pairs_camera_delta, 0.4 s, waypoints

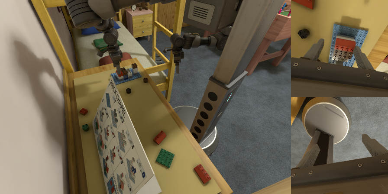R 242 -225 1108, 19 68 71, 14 -73 67, 110. L -181 -180 941, 1 69 72, -40 -65 64, 76. Base. Camera 665, -1 -69 -72

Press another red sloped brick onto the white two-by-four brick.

R: position x=+0 y=+0 z=+0 | L: position x=-13 y=+97 z=-55 rotation rx=+0.1 ry=+4.4 rz=+4.6 grip=+2 | base forward=+0 left=+0 turn_left=+0.0
